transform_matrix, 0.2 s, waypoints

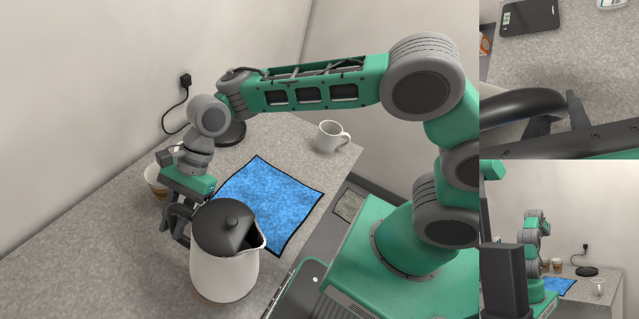R 502 323 145, -6 58 -81, 99 11 0, 24. Camera 233 492 702, 36 -57 -74, -81 -59 5
matrix: -0.092 0.994 -0.064 0.502 0.810 0.112 0.576 0.323 0.580 0.001 -0.815 0.145; gripper: 0.024

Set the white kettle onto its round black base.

matrix: -0.072 0.993 -0.091 0.500 0.812 0.112 0.573 0.322 0.579 -0.033 -0.815 0.147; gripper: 0.000
